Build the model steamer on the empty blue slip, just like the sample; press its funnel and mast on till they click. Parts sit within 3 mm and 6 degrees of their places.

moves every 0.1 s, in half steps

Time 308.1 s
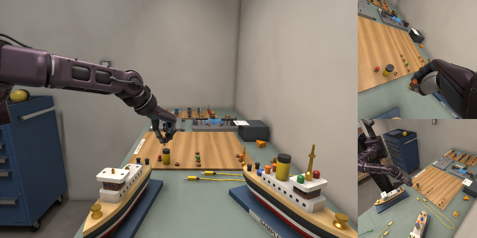C515 R487555397503600505586495550002t512531605i520549606m505543604r492535548l482534544e415499345

R431462409502480501500
R431462409502480501500
R433464409500480500500
R438478415499482502500
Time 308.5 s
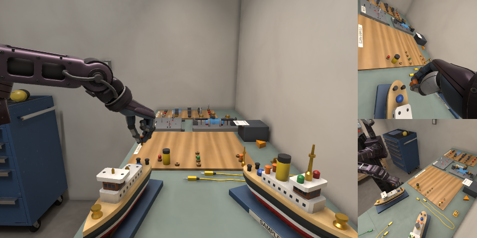C515 R473547378503600506579494561002t512531605i520549606m505543604r492535548l482534544e397495334

R443502425499482502500
R460524446499486502500
R479538471499490502500
R494534492
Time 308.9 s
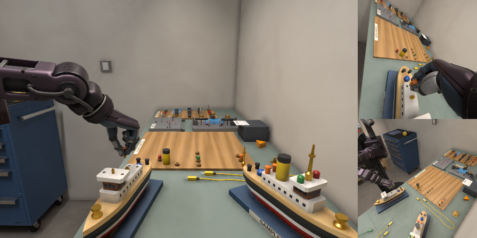C515 R466552369501600507573495568002t512531605i520549606m505543604r492535548l482534544e387501329

hold
hold
hold
hold
hold
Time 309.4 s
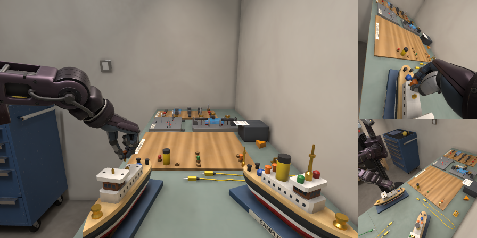C515 R466554369501600506573495568002t512531605i520549606m505543604r492535548l482534544e387502329

hold
R501500504
R503500505
hold
hold
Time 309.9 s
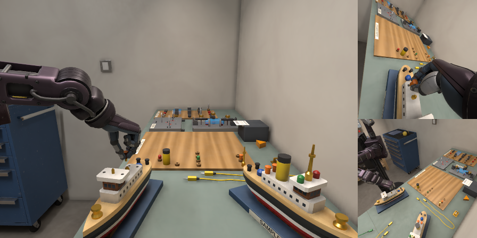C515 R467554369501600506573495568002t512531605i520549606m505543604r492535548l482534544e388502329

hold
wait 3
R503510505502500501500
R507516506503500503500
R508516507503500503500
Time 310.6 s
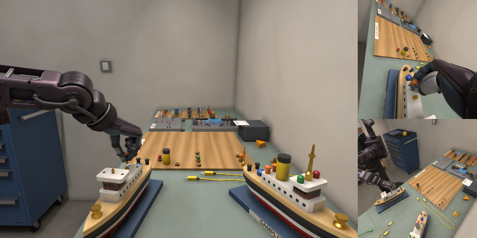C515 R467556369500600508573495568002t512531605i520549606m505543604r492535548l482534544e389503330

R507510506t504508497
R503506505
R501504502
R501504502
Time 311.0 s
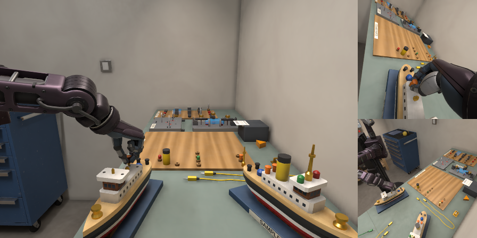C515 R468557370500600508573495568002t513531605i520549606m505543604r492535548l482534544e390504330

R501504502
R499504502
hold
R499502504
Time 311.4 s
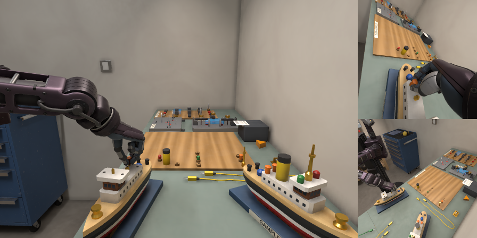C515 R468558370500600508573495568002t513531605i520549606m505543604r492535548l482534544e390504330

hold
hold
hold
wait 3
R499504502
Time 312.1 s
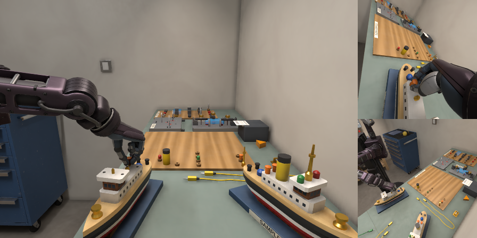C515 R468558370500600508573495568002t513531605i520549606m505543604r492535548l482534544e390504330

R499508502
hold
hold
hold
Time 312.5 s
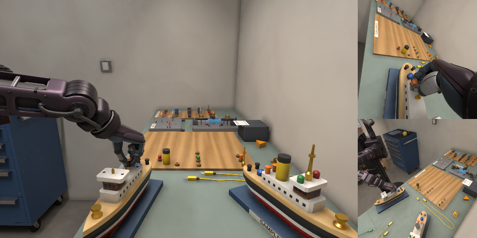C515 R468559370500600508573495568002t513531605i520549606m505543604r492535548l482534544e391504330

Rt502506498i499494498
Rt501502499i500498499
Rt500499500i500501500m500501500
Rt500497500i499503500m500504500
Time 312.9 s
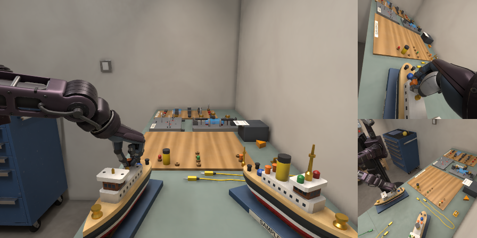C515 R468559370500600508573495568004t513530605i521550606m505543604r492535548l482534544e391504330

Rt500495500i500505500m500506500
Rt500491500i499509499m500511501r500499503l500499502
Rt500494500i500506499m500510501r500499504l500499503
Rm500507501r500499503
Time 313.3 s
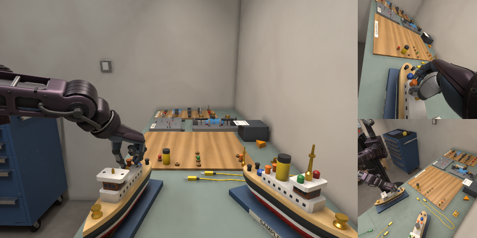C515 R468559370500600508573495568021t513522605i520557605m505554604r492534551l482534546e391504330

hold
Ri500499500r500500502l500500501
R499498504l500500501
R499484504l500500501
R499468502r500500502l500500501
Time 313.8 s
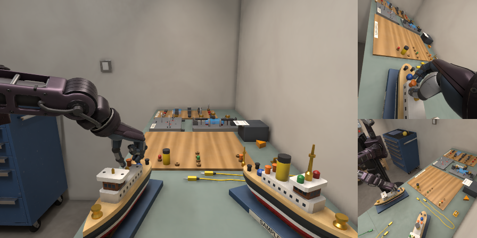C515 R468557370500600508573495568022t513522604i520557605m505556605r492534553l482533548e390504330

R499460504m500501501l500500501
R500464506500498500500l500500501
R503476524500492500500l501499502
R510488545499486498500
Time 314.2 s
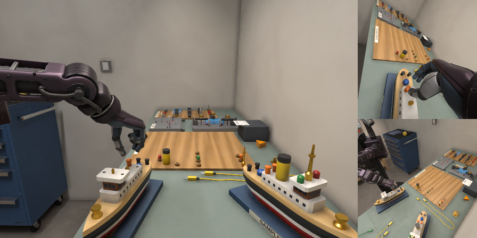C515 R469551372500600508571494570022t513522604i520556605m505557606r492534555l482533550e391502330

R516500572499476498500
R521508590497468497500
R524512603497464495500
R524514607497464495500
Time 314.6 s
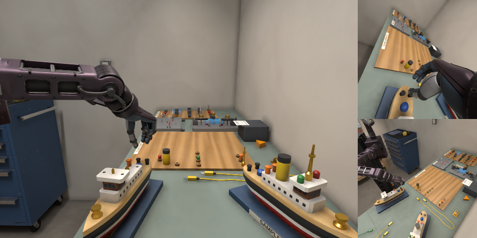C515 R473553390501600506554494584022t513522604i520556605m505557606r492534555l482532550e402504335

R524514609499462496500
R524514609499460496500
R524514607499462496500
R523518605498462493500
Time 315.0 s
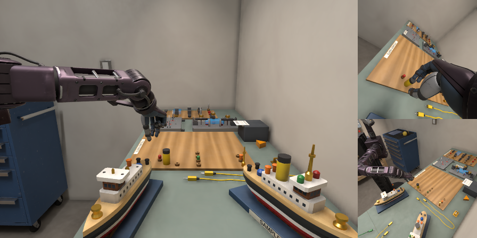C515 R478556411501600506530494595022t513522604i520556605m505557606r492534555l482532550e418508345

R521532598498464493500
R517550584499466496500
R511568562499472498500
R508576538499480498500
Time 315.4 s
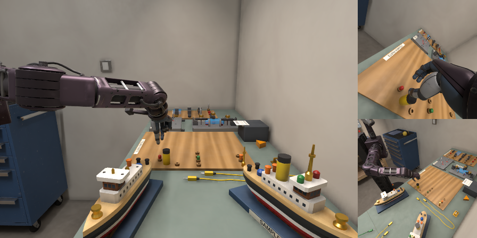C515 R482567426503600505508495600022t513522604i520556605m505557606r492534555l482532550e429512359

R501566517499488498500
R498548506501494498500
R498524499501498498500
R498508499
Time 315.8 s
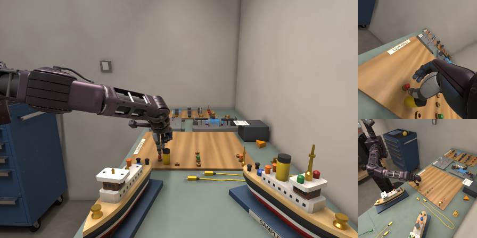C515 R482576427504600505504495600022t513522604i520556605m505557606r492534555l482532550e432514363

hold
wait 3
R496496499
hold
hold
